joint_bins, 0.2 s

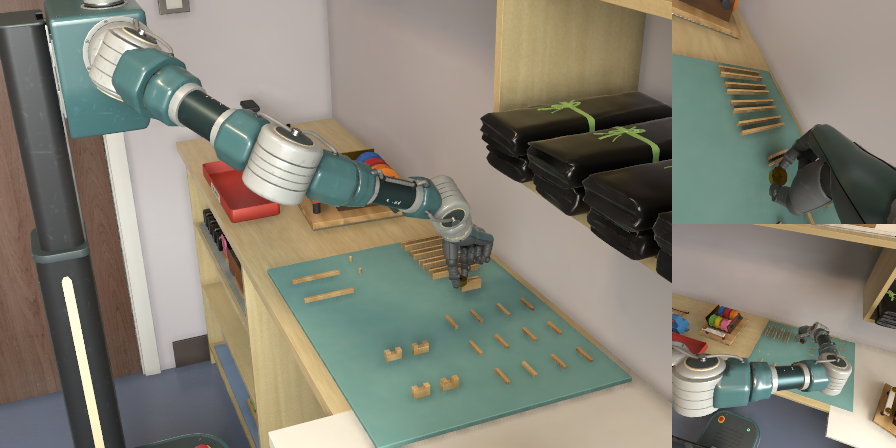R joints 59 57 -84 70 107 -33 -43, 597 -314 56, 1 0 -100, 78 63 1, 10, tips 15 29 125, 15 64 126, 7 44 63, -10 42 57, -22 41 51. Torso joints 772. Base. Camera -57 -1569 833, 28 86 -43, 94 -33 -4

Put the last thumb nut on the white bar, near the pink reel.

130 125 127 146 120 122 123 0 128 128 128 128 128 128 128 128 128 128 129 127 128 128 128 128 128 128 128
